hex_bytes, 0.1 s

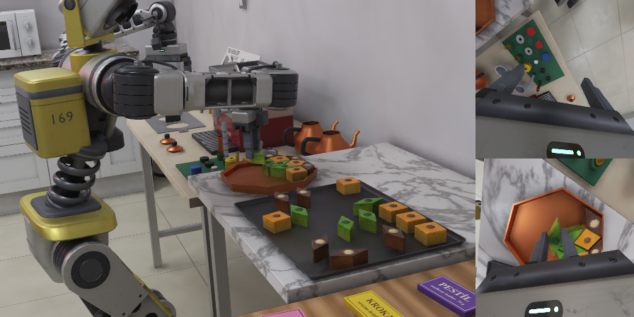R 7 463 1583, 0 100 0, 50 0 87, 25. L -217 307 1780, 0 100 0, -92 0 40, 110. Base. Camera 528, -2 29 96, 100 7 0

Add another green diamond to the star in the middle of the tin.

7FD7FB85A7FF8017F2C9E800800800800800800000800800800
